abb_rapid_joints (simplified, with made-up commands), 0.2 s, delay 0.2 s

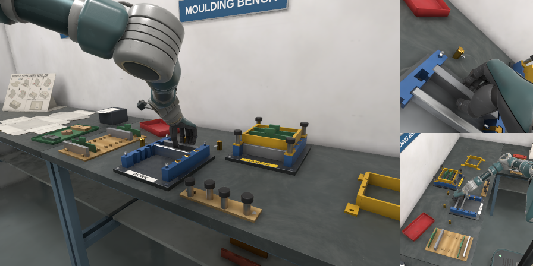R joints 58 51 -90 89 32 -36 62, 592 -203 37, 4 5 -100, 99 10 5, 16, tips 16 29 124, 21 61 126, 4 60 125, -12 59 121, -27 57 110. Torso joints 791. Base. Camera -46 -713 347, 79 53 -30, 54 -84 -3
MoveAbsJ [57.9,50.7,-90.1,88.7,31.6,-36.4,62.2], v10, fine, tool0;
g_MoveTo 16.2;
Set_thumb [15.5,29.2,124.4];
Set_index [21.3,60.8,126.1];
Set_middle [3.9,60.1,125.2];
Set_ring [-12.4,58.8,121.5];
Set_little [-26.9,57.0,109.6];
Set_torso [791.0];
Set_base [0.0,0.0,0.0];

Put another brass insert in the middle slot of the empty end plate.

MoveAbsJ [63.1,52.3,-91.7,92.3,36.3,-39.1,60.1], v150, fine, tool0;
g_MoveTo 25.3;
Set_thumb [14.7,25.8,124.4];
Set_index [21.3,67.2,125.2];
Set_middle [4.0,66.5,125.2];
Set_ring [-12.4,66.8,121.5];
Set_little [-27.9,69.1,108.8];
